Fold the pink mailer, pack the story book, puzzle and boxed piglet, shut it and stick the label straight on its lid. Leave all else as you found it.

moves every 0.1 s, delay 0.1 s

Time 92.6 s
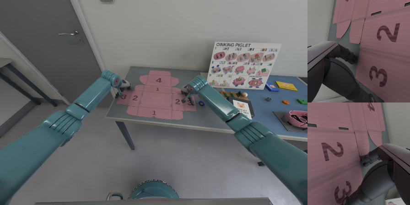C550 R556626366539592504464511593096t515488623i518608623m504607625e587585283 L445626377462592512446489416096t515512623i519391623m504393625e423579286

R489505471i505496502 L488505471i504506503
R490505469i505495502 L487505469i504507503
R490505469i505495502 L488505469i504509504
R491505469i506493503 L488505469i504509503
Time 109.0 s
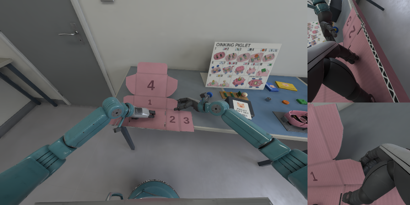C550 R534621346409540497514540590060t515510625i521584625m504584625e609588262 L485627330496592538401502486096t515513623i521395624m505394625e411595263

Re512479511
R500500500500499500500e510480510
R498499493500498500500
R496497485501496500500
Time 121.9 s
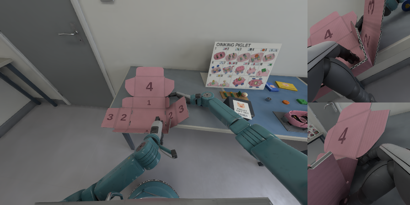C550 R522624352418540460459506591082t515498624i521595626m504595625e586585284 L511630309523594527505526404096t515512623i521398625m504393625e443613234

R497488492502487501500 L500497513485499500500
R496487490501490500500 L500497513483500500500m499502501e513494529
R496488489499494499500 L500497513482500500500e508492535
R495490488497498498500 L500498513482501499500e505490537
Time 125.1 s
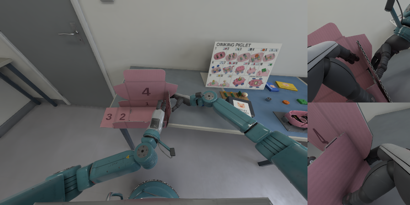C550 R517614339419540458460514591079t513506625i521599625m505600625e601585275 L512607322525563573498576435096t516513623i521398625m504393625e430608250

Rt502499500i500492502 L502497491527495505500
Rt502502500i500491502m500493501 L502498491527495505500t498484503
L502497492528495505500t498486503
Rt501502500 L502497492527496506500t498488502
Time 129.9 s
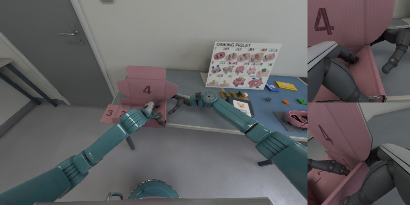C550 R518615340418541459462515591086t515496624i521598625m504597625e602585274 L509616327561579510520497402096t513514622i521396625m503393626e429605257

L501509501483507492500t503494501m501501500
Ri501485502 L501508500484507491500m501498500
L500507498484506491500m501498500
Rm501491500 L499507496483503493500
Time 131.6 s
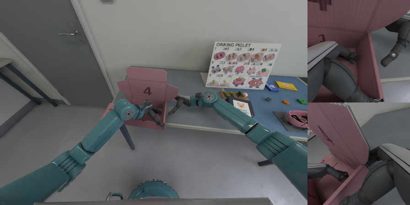C550 R517614338419541458461515591084t515496624i522595626m505596625e602585275 L509619323575562477504460408096t516511622i521395624m507395625e426603260

Ri500497501m499501500
R498501497500502500500e505497498 L501505500497502503500t501497501m491496500
R498501495500506500500i500497501 L501504501500504505500
R498501493500508500500 L501503501501505507500t501497501m491496500
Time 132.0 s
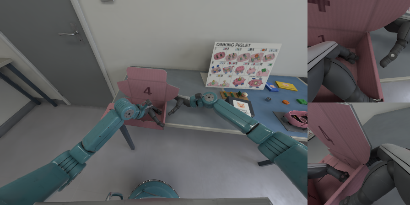C550 R517614338418541460463515592086t515496624i521597625m504597625e603584274 L510619323573564476504461408096t515511622i521395624m505395626e427603261

R497502493500509500500 L501501501502505507500
R497502493500509500500 L501500502503505507500i501501500m493495499
R498502492499509500500i500493501m500497500 L501500502503505507500m495495499
R498502495499503500500 L501500503502500505500i502500500m496495499
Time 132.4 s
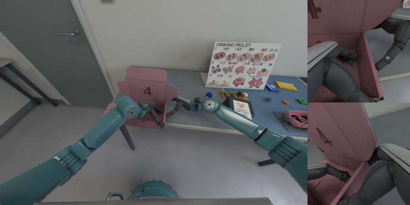C550 R516614336412541474478514597089t515496624i522600625m504600625e609583269 L510619323564573475501468405096t516511622i521396625m499394626e427600265

R497502500499496500500i500491501m501494500 L501500504501494503500m498496499
R496502503499491500500i500490502 L501501505500490501500m500497499
R496502504500490500500i500490502m500493501 L501501505500489500500i501499500m501498499
R497502506500493500500t501501501m500493501 L501501501500492500500i501499499m502499499
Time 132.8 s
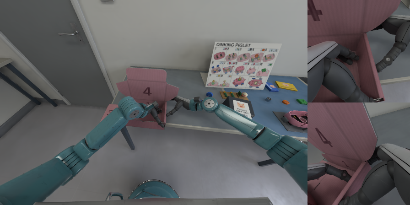C550 R516614337414541468472515595089t515496624i522599625m504600625e607583271 L510619324564574482510468406096t515512622i522396625m499391625e429601264

R497502509t501502501i499489502m500493501 L500500496500496501500m504501500
R497501512500495500500m500494501 L500500492m504503501
R497501513500492500500 L500500490i500498499m504503501
R497501509500494500500t501504501i500498500m500502500 L500500493500500500500i500497498
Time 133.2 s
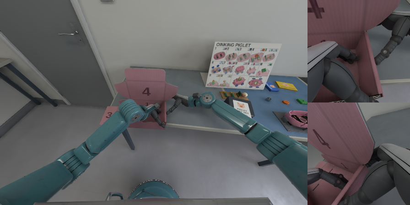C550 R515615341417540462465515592082t515495624i521590627m504593626e602584274 L510619322565575486516469406096t516509623i522397625m503392625e430602262

Ri500501500m500504500 L501500497i500496498
Rt501504500i500502499m500504499 Li500495498m500501500
Ri500503499
Ri500503499 Lt500499500i500495498
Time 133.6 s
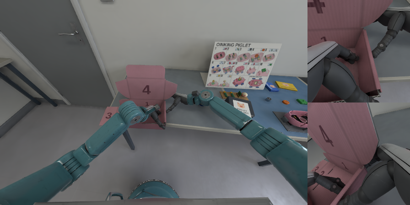C550 R514615342418540459461515591082t515497624i521591626m504596625e598584277 L510619320565575486516469406096t516509623i521396625m504393625e429603261

Ri500504499
Lt499499500
Ri500503500 Lt499503501
Lt499504501
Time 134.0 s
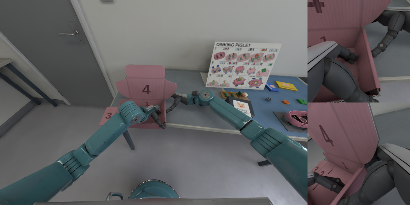C550 R514615342418540459461515591084t515498624i521595625m504597625e598584277 L510619320565575486516469406096t516508623i521394624m504394625e430603261

Lt500504500
L500501500
Rt502501501
L501501499500502500500t500498501i500499500
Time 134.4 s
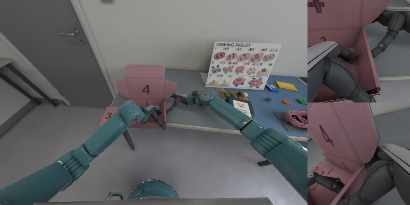C550 R514615342418540459461515591084t515498624i521597625m504597625e598584277 L510619320565575486516469406096t515514622i521393624m504394625e430603261

L503502498499507499500e495497504
Rt501500500 L505502497499510498500t500498501
R499500500 L505502497499511497500i501502501
L505502495496509497500t499498501
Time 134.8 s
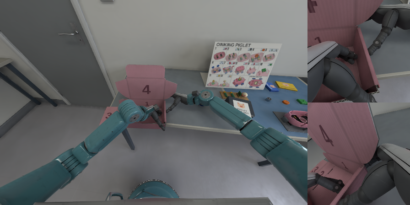C550 R514615342418540459461515591086t515496624i521597625m504597625e598584277 L511619319564574478505468405096t516513623i520390622m504394625e428602263

R499500500500500500500 L504505493491506497500i502505502
R499500501497500501500 L503507492490503498500i502506503
R500499501492500503500t503505501 Li502507503
R501499502488501505500t504507501 Li502508503
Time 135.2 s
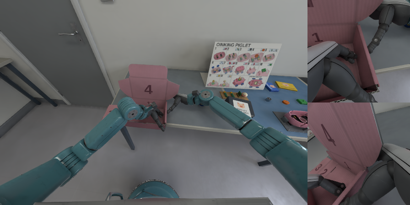C550 R515615342418537456460519590089t513493623i521597625m504597625e597584278 L512619318565570470500460408096t515511623i521391623m506393625e428601264

R501498503486501506500 L502505497498501500500t500501500i502507503
R500498502485502505500t505507501 L502505497i502507503m497500501
R499498501486506503500t505506501 Li502507503m496500501
R499500501488509502500 L502504498498501500500
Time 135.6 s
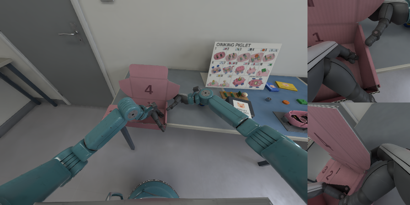C550 R515613342415522453462534586082t517500624i521597625m504597625e596584279 L512619317565570470500461408096t515513623i522395625m506394625e428601263

R499500501489510502500t498498500e510498495 Lm495499500
R497499500490511501500t497497500
R496499499494513498500t497497500 Lm495498500
R496500497498514497500 L500504499499500501500i501501500m494498500
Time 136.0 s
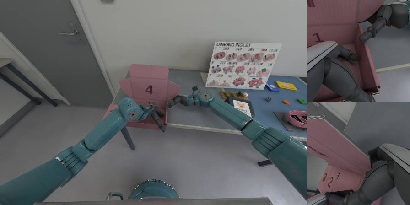C550 R513612343408516463473545585084t516498625i521597625m504597625e599584278 L512619317565570470499461408096t515513623i521397625m506395625e428601263

R495501497500514496500 Li501500500m494497500
R496501496504511497500 L500503499i501499500
R497502496510506498500 Li501498499
R499506496511502499500 Lt500498500i501498499m494496499
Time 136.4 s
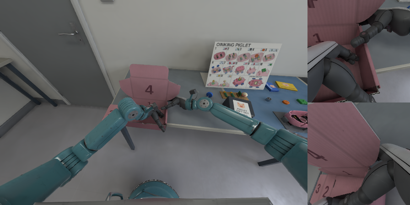C550 R512613342404521480491542590085t515497625i521597625m504597625e606581275 L512619317565570471499462408096t515513623i521397625m505395626e428601263

R500508498506500499500 L500504500499500501500i501498499
R500509500
R500511500 Lt500501500i502499500m495496499
R500512499 L499504501499499500500
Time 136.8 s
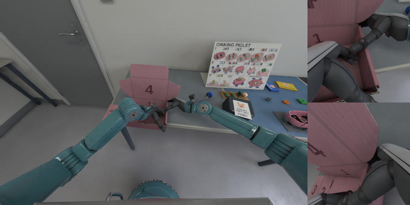C550 R511616341404523483492535593087t519495624i521597625m504597625e606583273 L512619317565571471499463407096t515511623i520395624m503395625e428601264

R500513499t494503500 Li502499500
R500511498502499500500t490504500 L499503501m496495499
R499506497505499499500t488506501 L499503501499500501500i502499499
R499501495508499499500t487507501 Lm497495500
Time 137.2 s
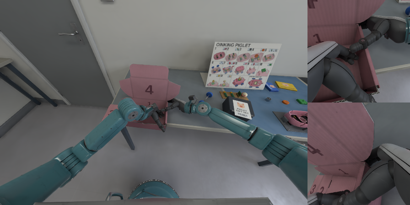C550 R511617342404524483492534594089t526493623i521597625m504597625e605584272 L512619318565571472500463407096t515512623i521394624m503394625e428601263

R499498495509500499500t485507501 L499503502
R499498494508500499500t484506500 L499503503i501501501
R499501493t482504499 L500503506i501503501m498494499
R499504491t483501499 L500503508i500504501m498493499
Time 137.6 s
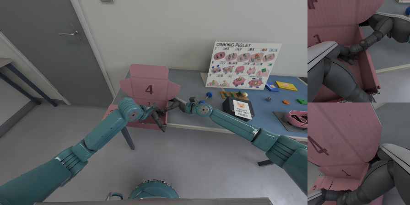C550 R512614341405527485492525596081t520501625i521597625m504597625e606584271 L512619318565571472499463407096t515513623i522394624m503396626e428601264

R499506491t484499498 L500503510
R499507490t484497498 L500503510i500502501m499491499
R499507490t485496497 L499503511t500498501i500502501
R499508491502499500500t484494497 L499503509t501497501i500499500m499490498
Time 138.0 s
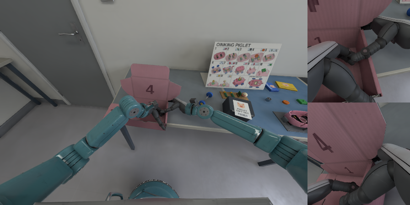C550 R511614339405526486492525596080t517503625i521597625m504597625e608583270 L512619321565571472499463407096t515515622i522398625m503396626e429600265

R499509493t484493497 Lt501494502i499496499m499491498
R499510494t484493497m500498501 Lt500491503m499492498
R499511494t484493497 L499504503t499489504
Rt483494497 Lt498488505i500499500m499495499
R499511493t483494496m500498500 L499504503500499501500t498487505
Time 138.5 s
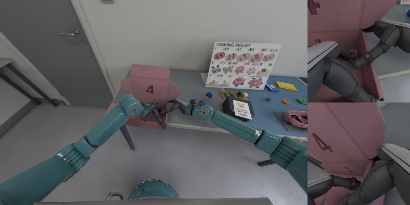C550 R511614338405526486492525597085t517498625i521597625m504598625e608583270 L512619322565571471499463407096t517518621i521395624m504391625e429600267

Rt487496498m500499500 Lt498486504m500497499
Rt495505500i500495501m500498500 Lt497485505
Rt497512501i500491501m500495500 Lt497485504m500499499
R500508495t496517501i500488501m499494500 L499504502m499500500
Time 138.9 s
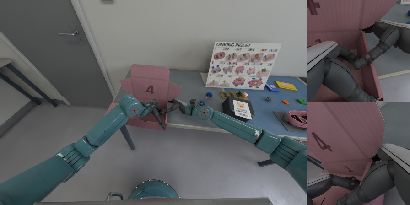C550 R511615338405527485492525597081t522501625i521595626m505598625e608583270 L512619322565571471500463407096t516516622i521395625m504389624e429600267

R500506500t494512501i499491501 L499503500t497485504m500501500
R500504503t492506500i500494500 L498502498t497485504m500503501
Rt492503500i500497500m500497500 L498499496m500503501
R500503501t492501500i500499500m500499500 L499499495501499498500m500503501
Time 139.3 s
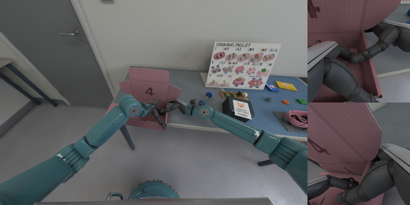C550 R511615338405527485492524597073t523504626i521590626m504594625e608584270 L512618321564571471500462407096t517510624i521395625m504391625e429600266

R500503500501500500500t492501500m500499500 L499502494503499494500t496492502
Rt492501500i500501500 L499505493504499490500t496496500
Rt492501500 L498506492504499488500t497499500
Rt493500500 L499505494502499490500t498500500
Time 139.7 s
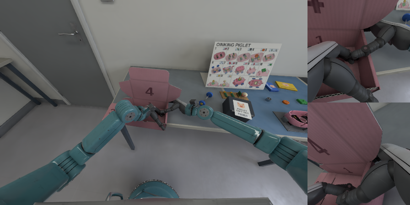C550 R511615338405527486492524597076t523501625i521591626m504594625e608583270 L512618318572565475497466406095t514504625i521395625m504393625e426602261

Ri500501500 L499505499497499494500t499502500
L501505502494499498500t501507498
Rt493501500m501500500 L501505503492499499500t502508498
L501505502493499500500t503507498
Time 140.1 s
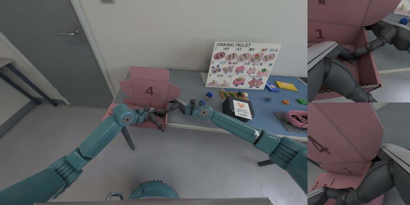C550 R511615338405527486492524597079t522500625i521592626m504594625e608584270 L512619318577558473496462408096t513508624i521395625m505395625e425604257

L501506501495500500500
Le498498503
Rm499500500
Lm496496500
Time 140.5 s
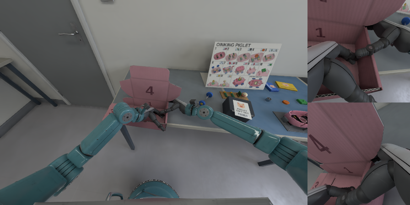C550 R511615338405527486492524597080t522499625i521593626m505595625e608584270 L512619318577557472496460409096t515512623i521395625m507397625e425603258

Lm496495500
Lm495494500
Rm500499500
Lm494494499
Lm494493499
hold
Lm494492499
hold
Lm493492499
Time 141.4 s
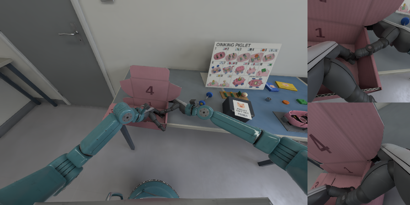C550 R511615338405527486492524597080t522499625i521593626m504595625e608584270 L512619318578556472496460408096t515512623i521395624m505396625e425603258

L500506499i500498499m493491499
hold
Li501498499m493491499
R500498501
R501493502e503493504 Li501497499m493490498
R504493503496502501500 Li501496499
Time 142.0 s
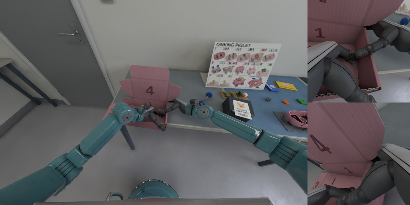C550 R512614339405527486492524597079t518500625i521593626m504595625e608582271 L512619318578556472496460408096t515512623i521396625m505395626e425603258

R507497502490506503500
R508501502486508503500t499497499i500504499m500502500 Li501497499m493489498
R509502502486508503500
R506501502491505502500m500502500
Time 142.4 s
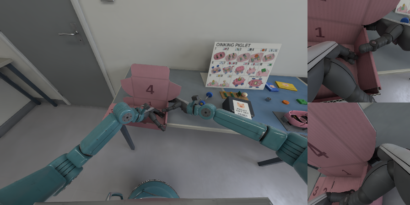C550 R514613340403522490499538593081t516499625i521595625m504596625e611579272 L512619318578556472496460408096t515513623i521392624m504395626e425603258

Rt500498500i500501500 Li501500500m493489498
R500501501499500500500
Li501501500
Lm493488497
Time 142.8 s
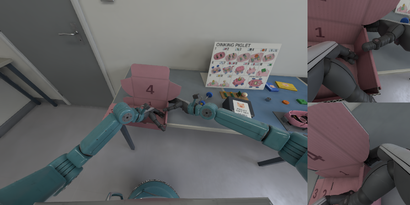C550 R515613340403521492502543590086t515496624i521597625m504597625e611578271 L512619318578556472496460408096t515513623i521392623m504395626e425603258

L500501501500500500500
Li501502501
Lm494489497
hold
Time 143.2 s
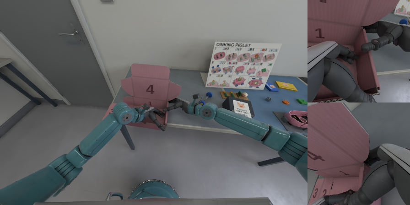C550 R515613340403521492501543590086t515496624i521597625m504597625e611578271 L512618318578556473495462408096t515513623i521392623m502391625e424603258

Li500503501m496492498
Lm497493498
L499504500498500501500
R501500500 L499507499496500502500i501503501m498494498
R502499500 L499509499495500502500m498494499
L499509499496500502500m498495499
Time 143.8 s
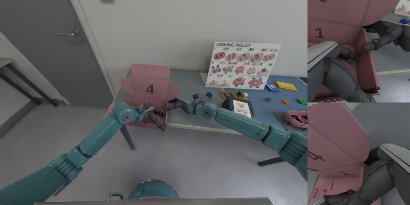C550 R515613340403521492501543590086t515496624i521597625m504597625e612578271 L512619318578556472496460409096t515513623i522394624m504391624e425603258

hold
L500508498m495495500
Li499502500
Lm494495500
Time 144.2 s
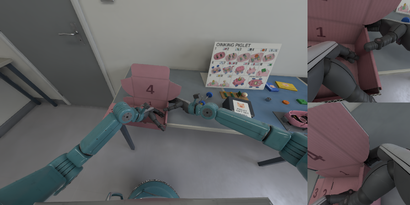C550 R516613340403521492501543590086t515496624i521597625m504597625e612578271 L512619318577557472496460409096t515512623i522395624m506392625e425603258

Li499503500m494496499
Li500506502m494496499
Li500508502m493496499
Li500509503m493496500
